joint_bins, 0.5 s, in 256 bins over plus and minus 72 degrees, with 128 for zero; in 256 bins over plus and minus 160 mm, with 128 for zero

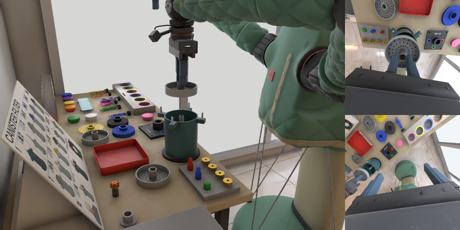R joints 127 41 -88 107 -55 105 -104, 609 -123 459, 0 0 -100, -9 -100 0, 110. L joints 133 54 -111 128 117 -87 78, 557 210 256, 0 0 -100, 16 -99 0, 22. Torso joints 467. Base. Camera 674 1056 481, -10 -92 -37, -99 11 -1

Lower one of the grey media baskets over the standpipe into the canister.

128 128 128 128 128 128 128 255 121 127 122 133 117 137 134 41 128 128 128 128
